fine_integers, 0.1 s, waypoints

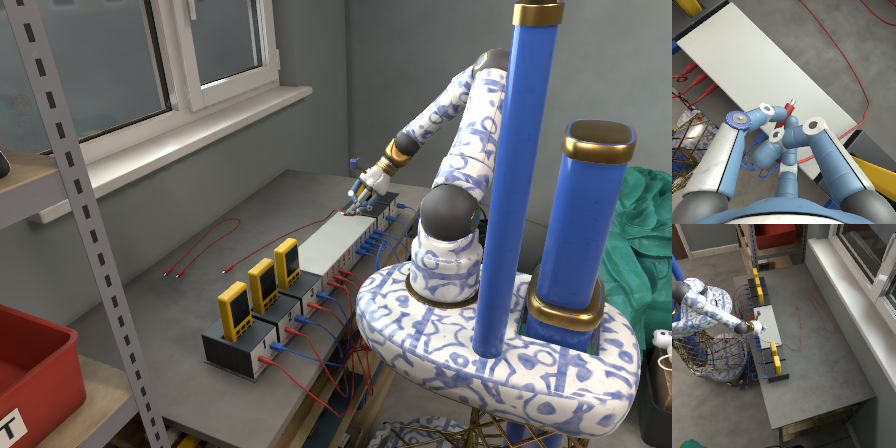R 401 -257 908, 51 42 -75, 35 -90 -26, 11, tips 0 -5 143, -18 -11 95, -4 13 146. Base. Camera -129 816 1501, 42 -78 -47, -89 -46 -4
40085,-25709,90850,-26116,-3673,-8545,1054,0,-541,14304,-1771,-1065,9543,-448,1299,14608,0,0,0

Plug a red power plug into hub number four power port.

31702,-24514,88787,-25313,-2380,-8256,1244,0,1047,13222,-1771,-1069,9524,493,-984,13534,-27,65,0
